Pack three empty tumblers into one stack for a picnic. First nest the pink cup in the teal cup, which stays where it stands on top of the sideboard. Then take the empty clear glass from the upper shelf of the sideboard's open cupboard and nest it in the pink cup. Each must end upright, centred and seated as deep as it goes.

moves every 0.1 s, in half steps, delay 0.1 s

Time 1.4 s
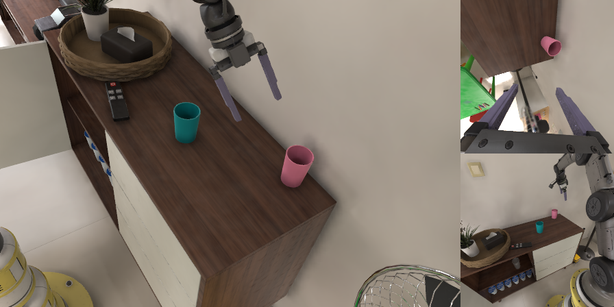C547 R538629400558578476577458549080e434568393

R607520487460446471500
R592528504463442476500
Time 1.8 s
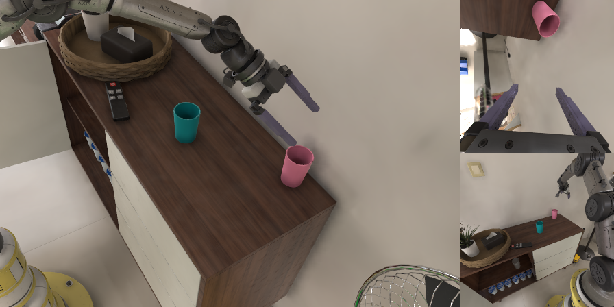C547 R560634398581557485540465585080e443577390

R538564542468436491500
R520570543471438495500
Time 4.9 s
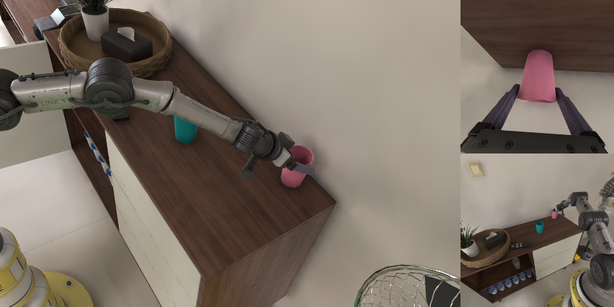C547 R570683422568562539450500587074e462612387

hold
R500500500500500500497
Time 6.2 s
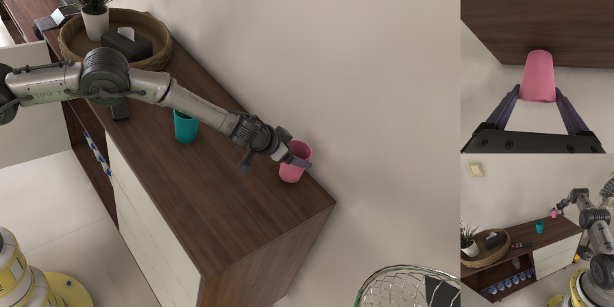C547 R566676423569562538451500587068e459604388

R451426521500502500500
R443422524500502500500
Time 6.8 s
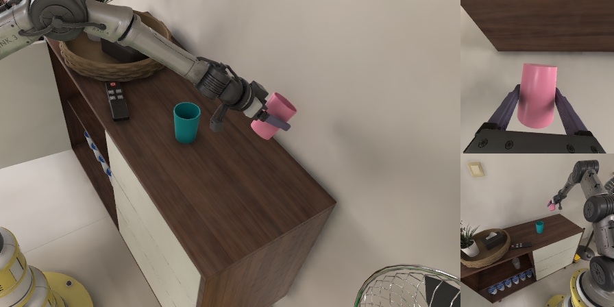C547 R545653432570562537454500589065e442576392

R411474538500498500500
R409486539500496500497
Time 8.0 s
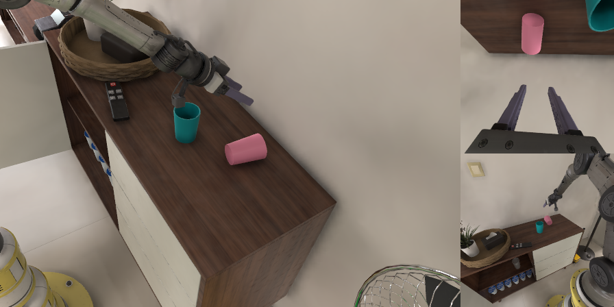C547 R528649439569561538452500588043e427571394

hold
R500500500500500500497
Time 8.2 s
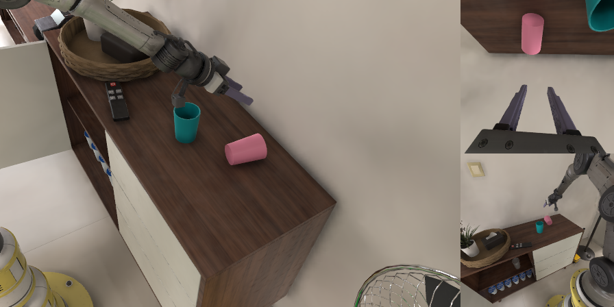C547 R528649439569561538452500588043e427571394

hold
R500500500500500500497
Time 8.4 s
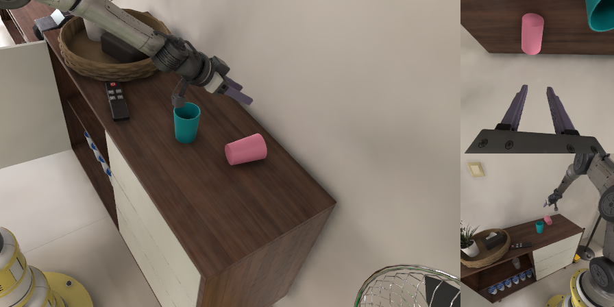C547 R528649439569561538452500588037e427571394

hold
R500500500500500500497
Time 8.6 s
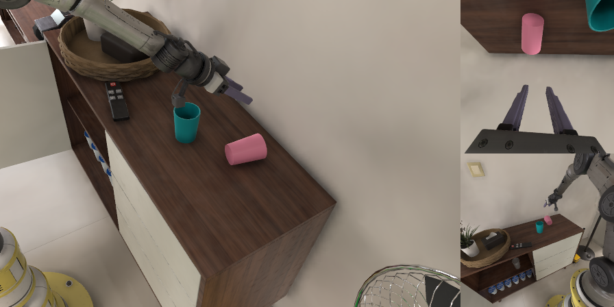C547 R528649439569561538452500588034e427571394

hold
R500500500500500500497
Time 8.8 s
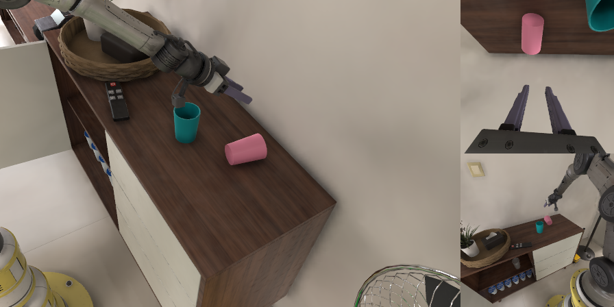C547 R528649439569561538452500588034e427571394

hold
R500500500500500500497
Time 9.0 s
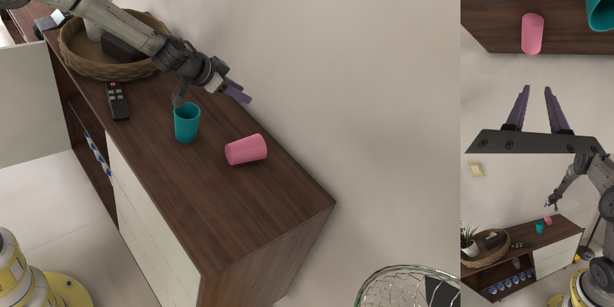C547 R528649439569561538452500588028e427571394

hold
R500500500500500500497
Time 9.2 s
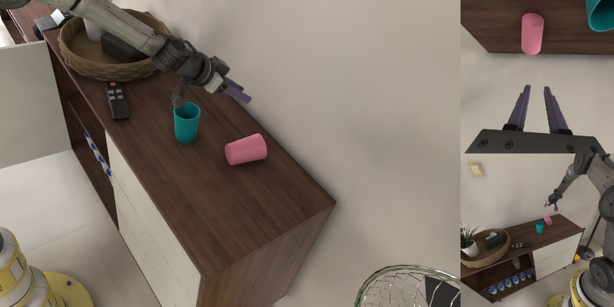C547 R528649439569561538452500588025e427571394

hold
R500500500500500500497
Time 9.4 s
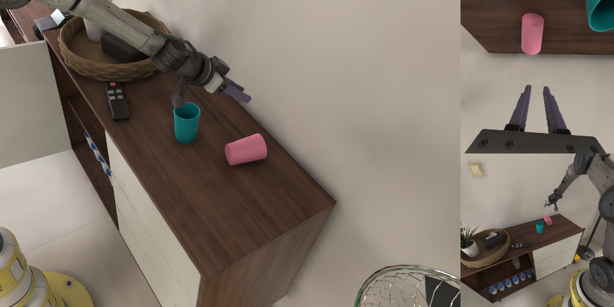C547 R528649439569561538452500588025e427571394

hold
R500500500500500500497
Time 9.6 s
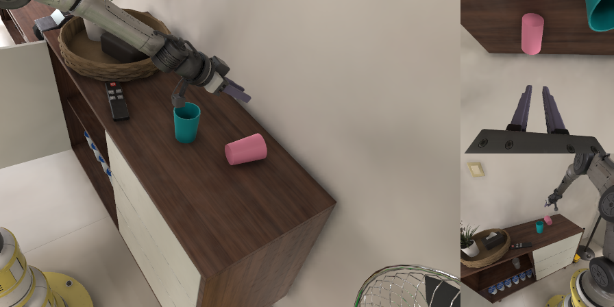C547 R528649439569561538452500588022e427571394

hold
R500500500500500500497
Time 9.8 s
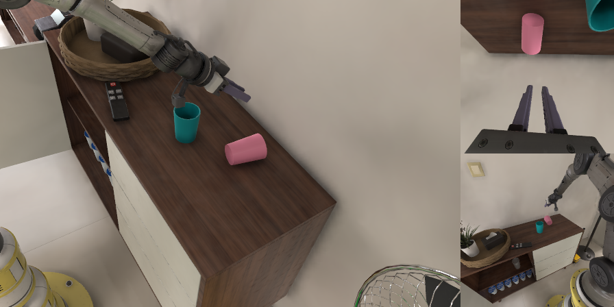C547 R528649439569561538452500588019e427571394

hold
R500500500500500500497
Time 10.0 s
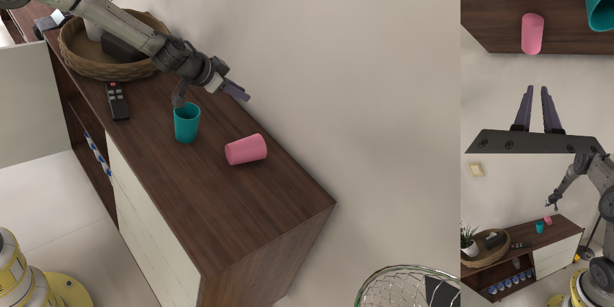C547 R528649439569561538452500588013e427571394

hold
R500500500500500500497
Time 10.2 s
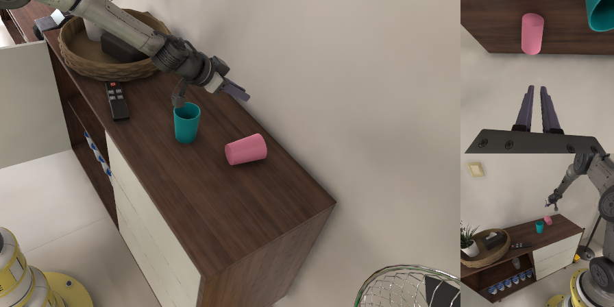C547 R528649439569561538452500588013e427571394

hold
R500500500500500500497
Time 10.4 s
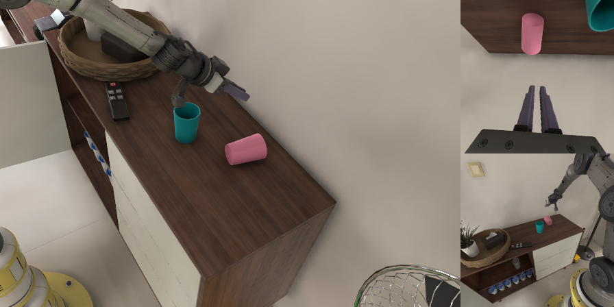C547 R528649439569561538452500588010e427571394

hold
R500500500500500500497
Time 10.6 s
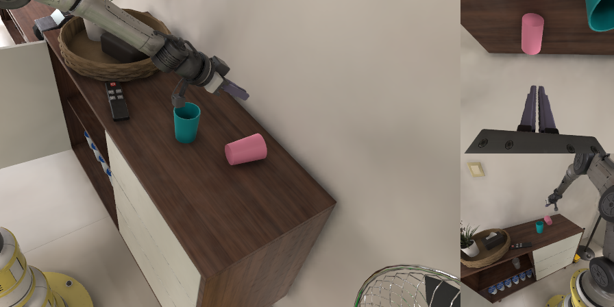C547 R528649439569561538452500588000e427571394

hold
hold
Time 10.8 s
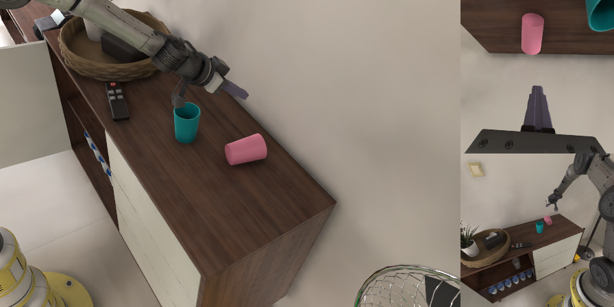C547 R528649439569561538452500588000e427571394

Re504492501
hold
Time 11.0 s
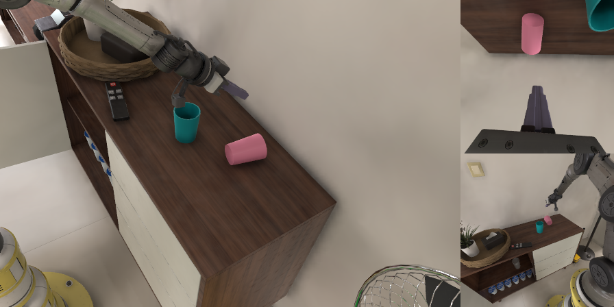C547 R528649439569561538452500588000e428570394

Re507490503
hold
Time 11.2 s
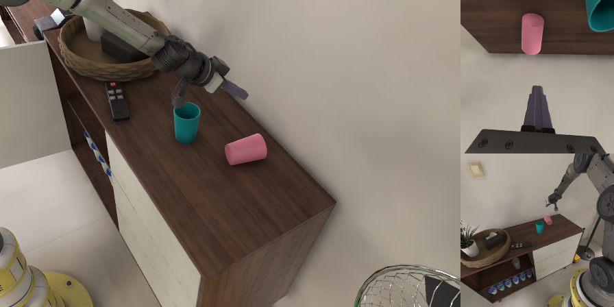C547 R528649439569561538452500588000e428569394

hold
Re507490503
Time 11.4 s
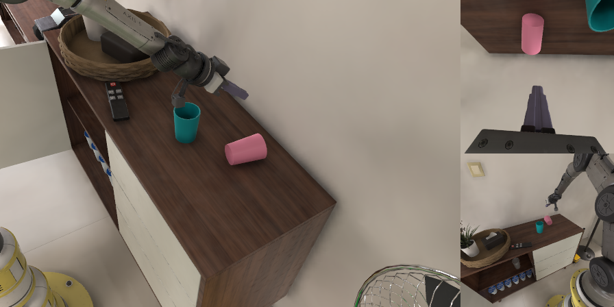C547 R528649439569561538452500588000e428569394

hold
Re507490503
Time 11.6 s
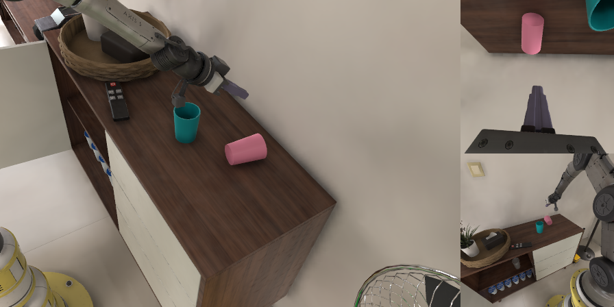C547 R528649439569561538452500588000e429568395

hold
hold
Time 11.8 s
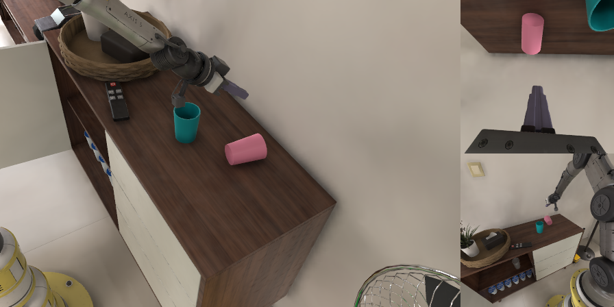C547 R528649439569561538452500588000e430567395

Re507490503
R504498499500502500540
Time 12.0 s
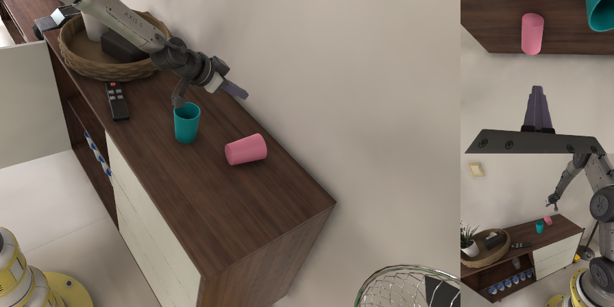C547 R528649439569561538452500588000e431566395

R519496493497504496540
R534492488497508492540
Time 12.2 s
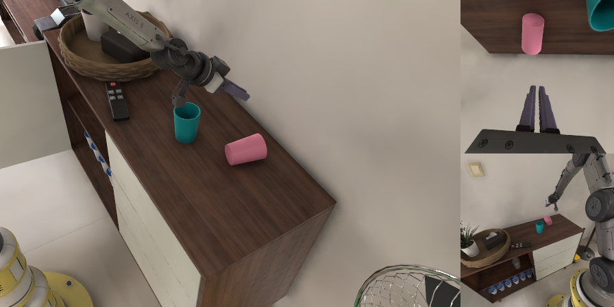C547 R530649439570561536453501588021e431566395

R536502483493510497540
R535510482490510502540
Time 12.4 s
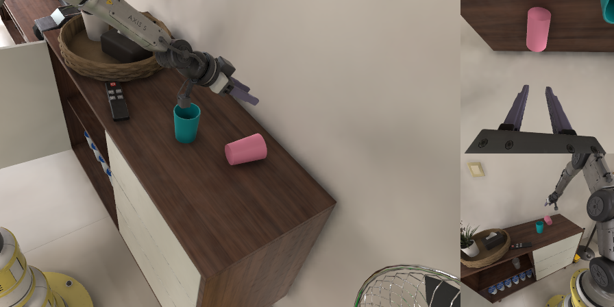C547 R535649437573561531458505590057e432568396

R535516482491510504531e515536505
R527520491493508507500e518530507
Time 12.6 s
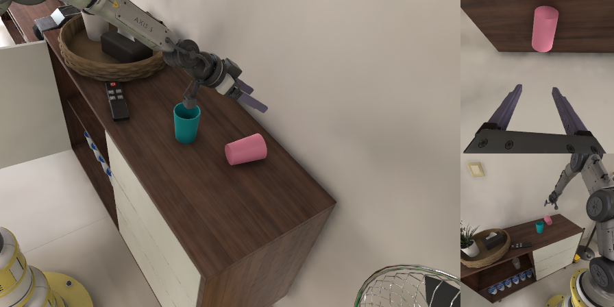C547 R538651435573563527460507592079e434572396

R516522501496502511500e524514508
R509526506496498513500e524512508
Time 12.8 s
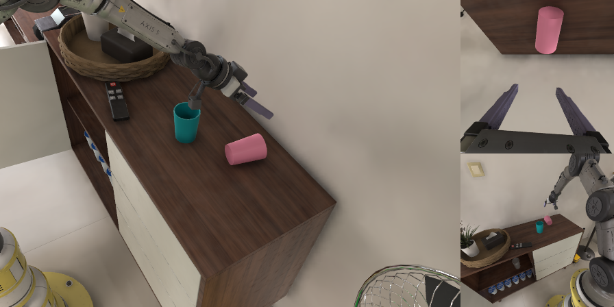C547 R539653435571566525462507592080e437573398

R508526509499496514500
R508524511499498514500
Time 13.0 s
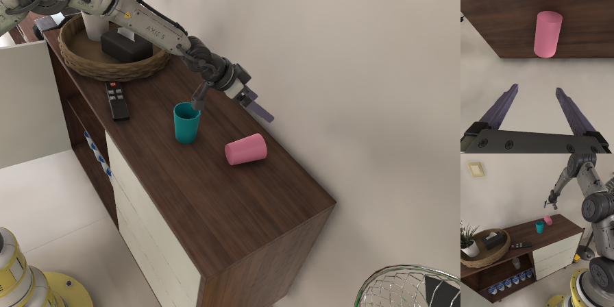C547 R540656436567570525460506591080e439575398

R508538509495498519500
R509554506492500526500
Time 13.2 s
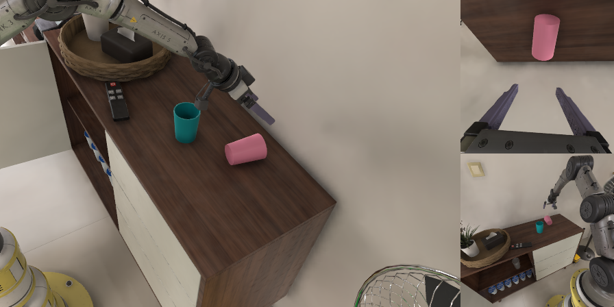C547 R541662437560577524459504591080e442579399

R507564505490500532500
R503564504490500532500
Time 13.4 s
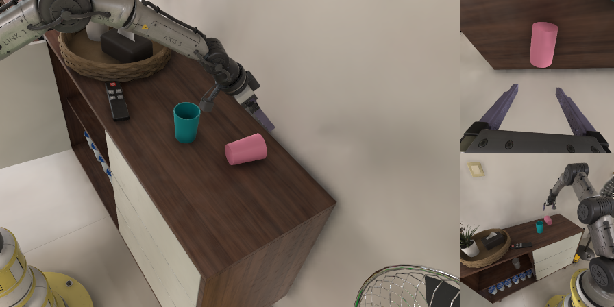C547 R542669438549585520458503591080e447586401

R494560499490500532500
R487556496489500530500
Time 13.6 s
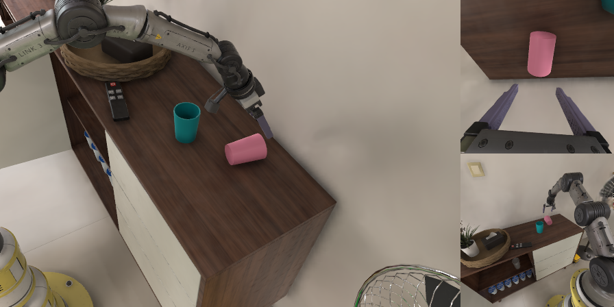C547 R541674438541589517458502591080e451593403

R487546496492500524500
R487534496495500517500
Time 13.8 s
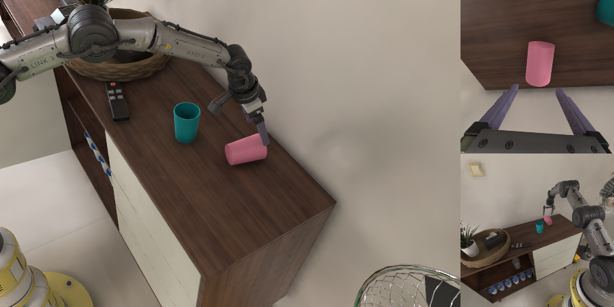C547 R540680437531594514458500591080e454600404

R491518495496500511500
R496508499
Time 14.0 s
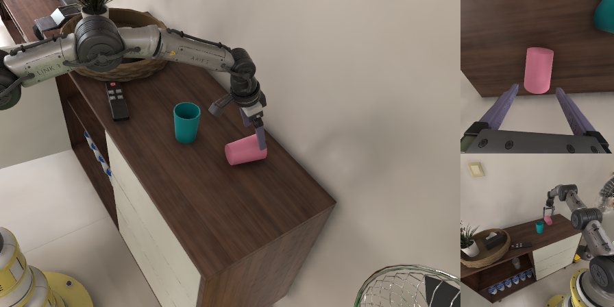C547 R539681437528595513458500591080e455603404

R500502500500500502500
hold
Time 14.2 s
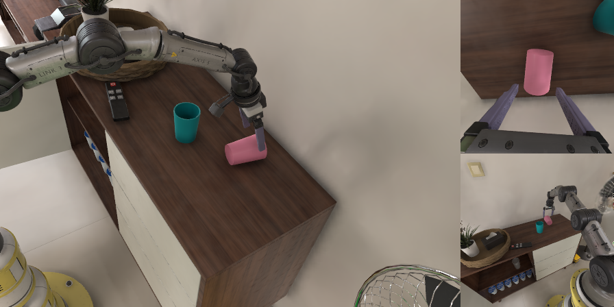C547 R539682437527595513458500591080e455604404

hold
R502512502
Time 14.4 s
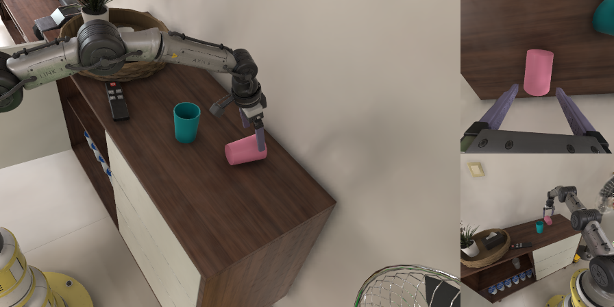C547 R539682437527595513458500591080e455604404

R507526503
R511540504
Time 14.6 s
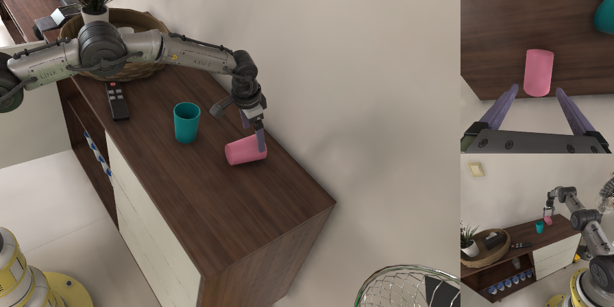C547 R540685437527595513458500591080e456606404

R513548506
R513546506
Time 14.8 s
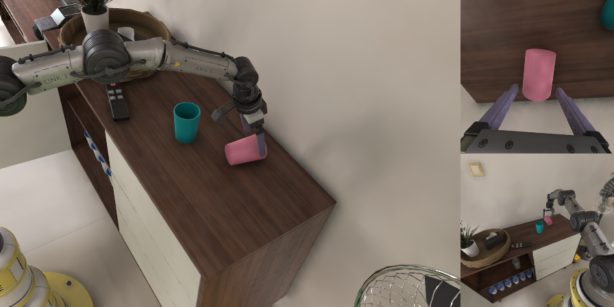C547 R541691438527595513458500591080e458612405

R511538506
R507528505
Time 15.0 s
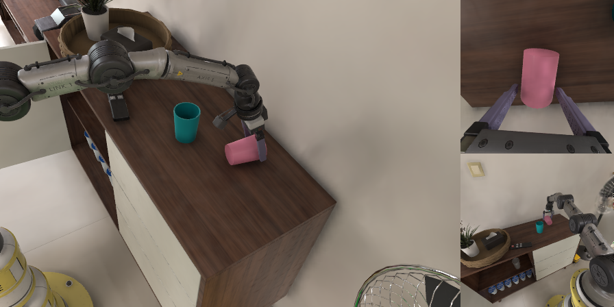C547 R542695439527595513458500591080e459617405

R504518501
R504506501
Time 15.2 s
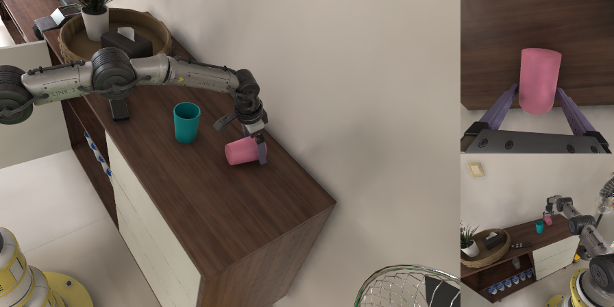C547 R543696439527595513458500591080e459620406

hold
hold
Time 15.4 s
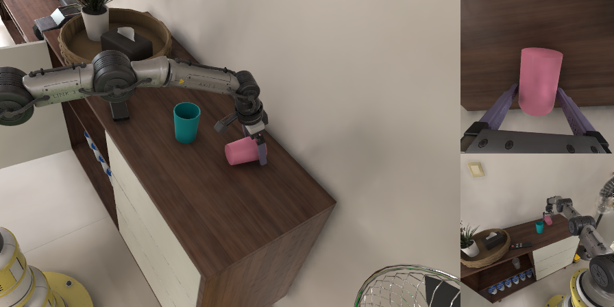C547 R543696439527595513458500591080e459620406

R500500500500500500495
hold
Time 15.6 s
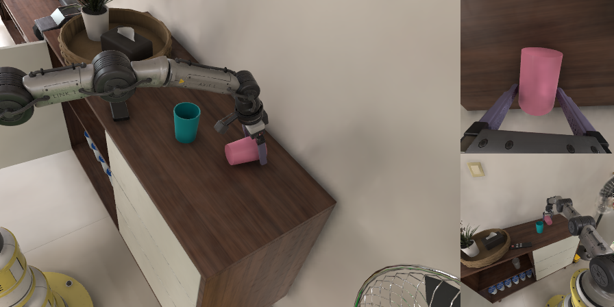C547 R543696439527595513458500591075e459620406

R500500500500500500495
hold
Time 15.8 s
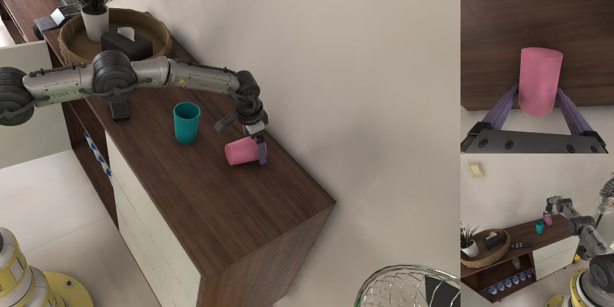C547 R543696439527595513458500591071e459620406

R500500500500500500495
hold
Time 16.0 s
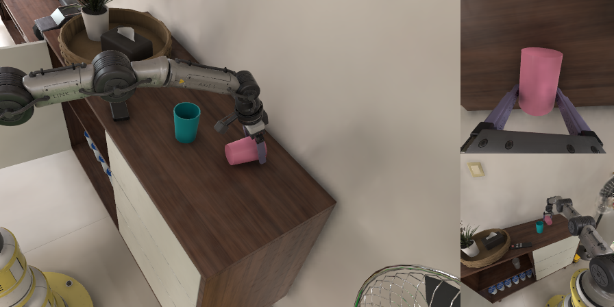C547 R543696439527595513458500591070e459620406

R500500500500500500495
R500500500500500500504
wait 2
R498482498501504496500
R498462498504506489500
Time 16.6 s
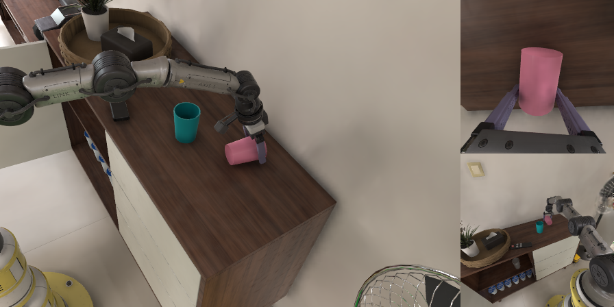C547 R543696439528595513459500591070e459617406

R494444501507506482500
R488440502508506478500
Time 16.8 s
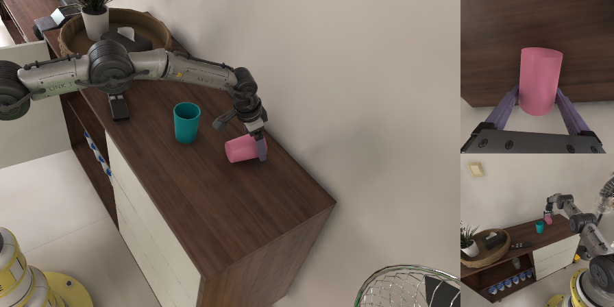C547 R543691439533593514461500592070e456607405

R485442505511504472500
R483452507513500469500
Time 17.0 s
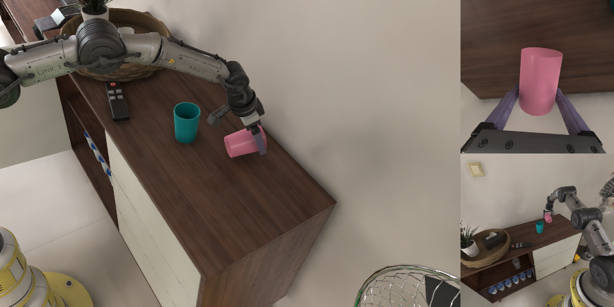C547 R541683439545587518463500593070e451596404

R483458509513500469500
R484462511512498467500
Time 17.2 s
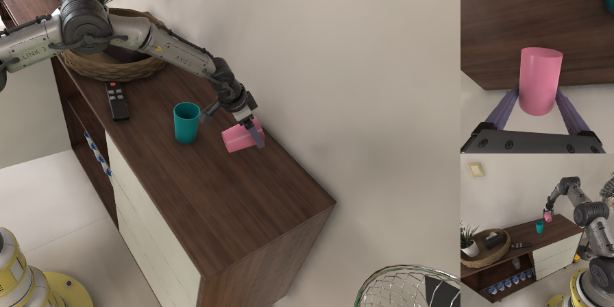C547 R539678440555580522463500593070e447588403

R482464511512496467500
R482462511512496467500
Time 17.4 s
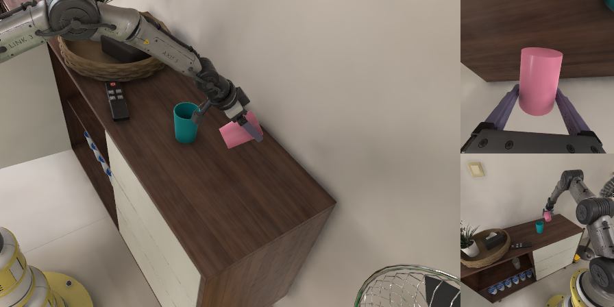C547 R537675441562574526462500592070e443584403

R480462512514498467500
R476462512515498469500
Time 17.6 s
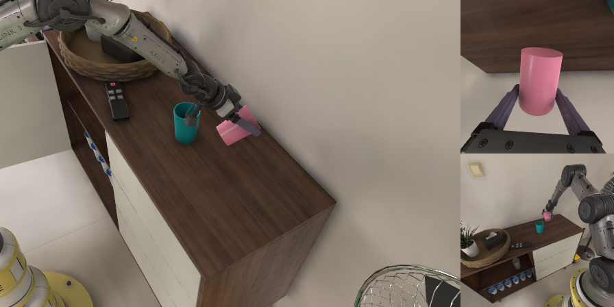C547 R534670443572562531461500592070e440581402

R472462513513496469500
R470464513512496467500
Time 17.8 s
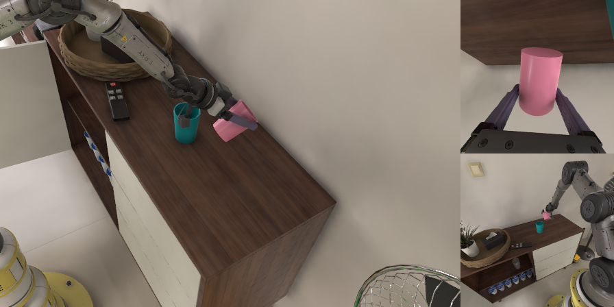C547 R532667443577554534460500592070e438579402

R466466514514496467500
R462466513515494469500
